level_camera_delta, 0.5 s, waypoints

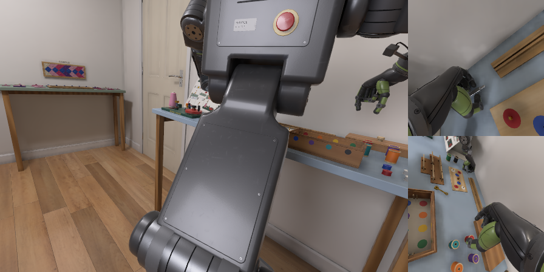R 583 41 656, 0 100 0, -11 0 99, 33, tips 16 14 124, 15 80 125, 6 44 74, -10 40 66, -21 40 59. L 373 207 1104, 0 100 0, -71 0 -71, 9, tips 18 -30 106, 18 -64 108, 6 -43 74, -10 -40 66, -22 -39 59. Base. Camera 1005, 3 28 96, 100 -9 0

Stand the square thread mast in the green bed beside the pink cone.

R500500500500500500501t500500500i500500500m500500500r500501499l500500500 L500503501500501500499t500500500i500500500m500500499r500500500l500500499 B500499500
